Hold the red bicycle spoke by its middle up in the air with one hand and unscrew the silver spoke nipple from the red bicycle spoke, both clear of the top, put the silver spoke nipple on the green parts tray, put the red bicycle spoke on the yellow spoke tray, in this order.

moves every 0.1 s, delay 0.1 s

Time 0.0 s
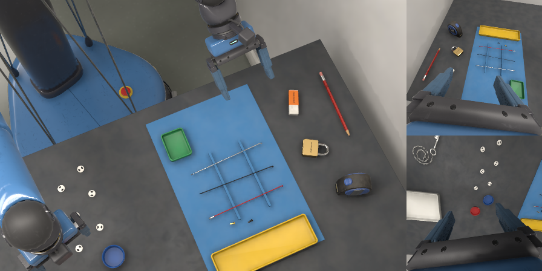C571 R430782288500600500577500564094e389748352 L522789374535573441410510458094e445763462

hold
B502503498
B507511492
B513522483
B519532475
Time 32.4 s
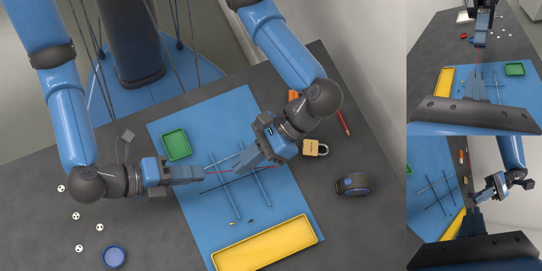C571 R497786326592534518525411539005e418779390 L514792329432559457471532590001e523777425

R500500499446481489500
R500500500446480489500
R500499500445480490500
R500499500445480490500
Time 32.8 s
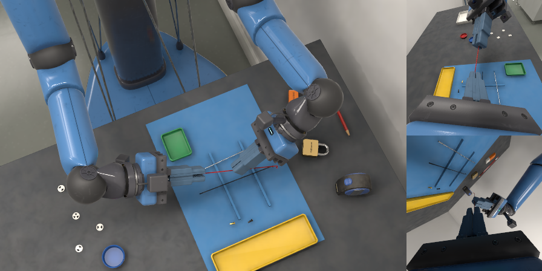C571 R497786325592534517493470595005e418779390 L514792329432559457471532590001e523777425

R501499500446480489500
R501499500446480489500
R500499500446480489500
R500500500446480489500
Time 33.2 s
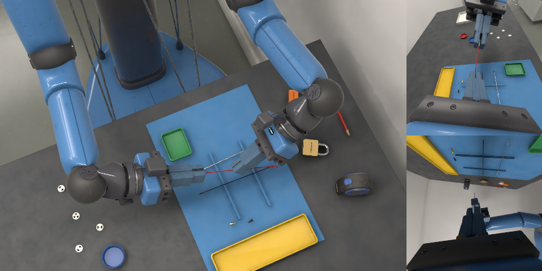C571 R497786325592534517466551579005e418779390 L515792329432559457471532590001e523777425

R500500500446480489500
R500499500446481489500
R500499500450482490510
R500500501469489494508
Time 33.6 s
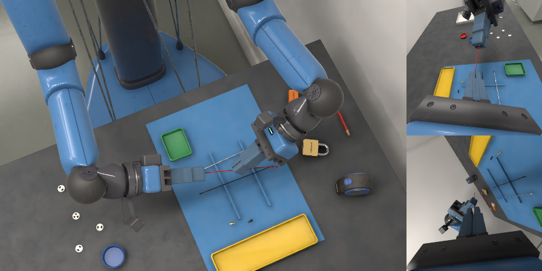C571 R497785325593534517465593505005e418779390 L514792329432559457471532590001e523777425

R500500501489496498500
hold
hold
hold
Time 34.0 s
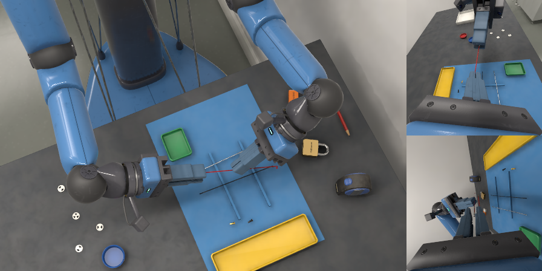C571 R497785325592534517468594485013e418779390 L514792329432559457472532590001e523777425

hold
hold
R500500500523508504500
R500500500546517509500
R500500500554520511500
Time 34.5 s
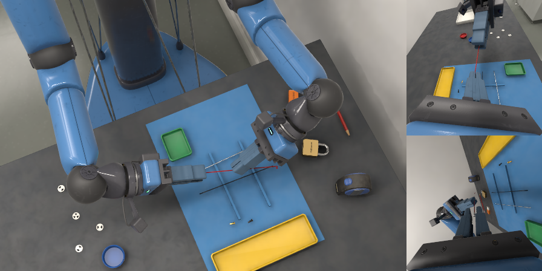C571 R497786325592534517463590522013e418779390 L514792329432559457471532590001e523777425

R500500500554520510500
R500499500554520510500
R500499500554520511500
R500500500554520511500
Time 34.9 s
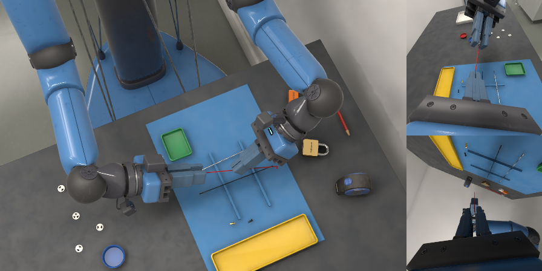C571 R497785325592534517471536589013e418779390 L514792329432559457471532590001e523777425

R500500500554520510500
R500500500554520510500
R500500500554519510500
R500500501554519510500
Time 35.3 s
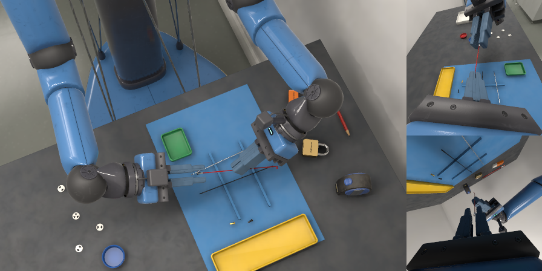C571 R498786325593534517500454589013e418779390 L514792329432559457471532590001e523777425

R500499501554520511500
R500499500554520511500
R500500500554520510500
R500500500554520510500
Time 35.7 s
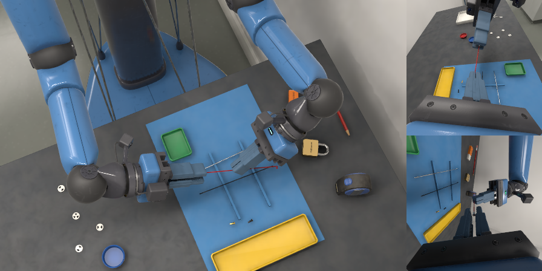C571 R498786325593534517530407523013e418779390 L514792329432559457471532590001e523777425

R499500500555520510500
R499500500554520510500
R500500500554520511500
R500499500554519511500
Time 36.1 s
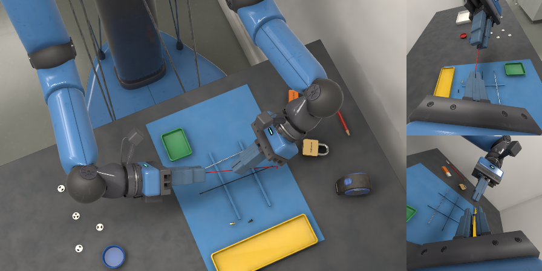C571 R497786325592534517537430439013e418779390 L514792329432559457471532590001e523777425

R500499501554520510500
R500500500554520510500
R500500500554520510500
R500499500554520510500
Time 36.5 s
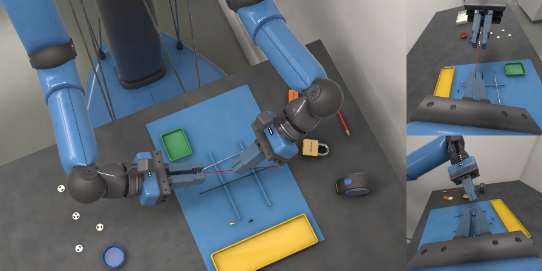C571 R497786325593534517516505401013e418779390 L514792329432559457471532590001e523777425

R500500500554520511500
R500500500554520511500
R500500501550519510487
R500500501531512506500
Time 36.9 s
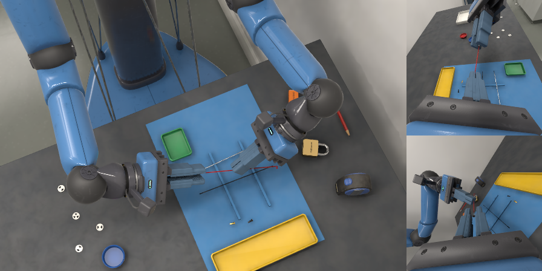C571 R497786325592534517484575436013e418779390 L514792329432559457471532590001e523777425

R500499500511504502500
hold
hold
hold
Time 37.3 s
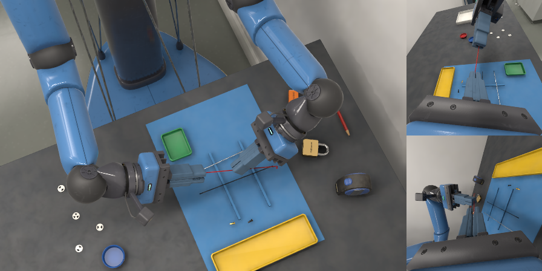C571 R497785325592534517480581444005e418779390 L514792329432559457471532590001e523777425

R500500500496498499500
R500500500477491495500
R500500500457484491500
R500500500448481490500
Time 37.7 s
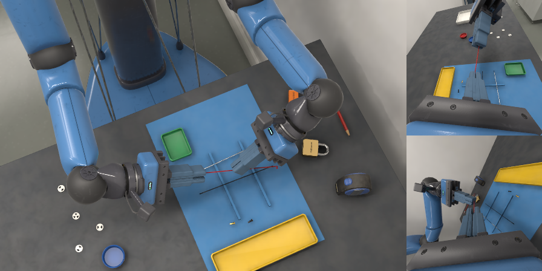C571 R498785325593534517494558419005e418779390 L514792329432559457471532590001e523777425

R500500500446481490500
R500500501446480489500
R500500501446480489500
R500500500446480490500
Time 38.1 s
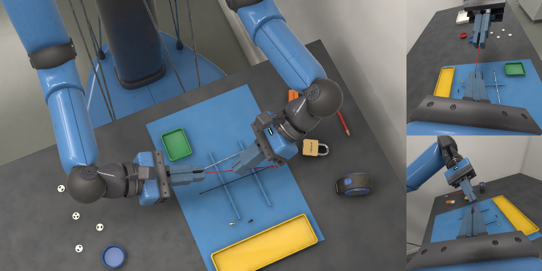C571 R498785326593533517525478406005e418779390 L514792329432560457471532590001e523777425

R500500500445480490500
R500500500446480490500
R500500500446481489500
R500500499446481489500
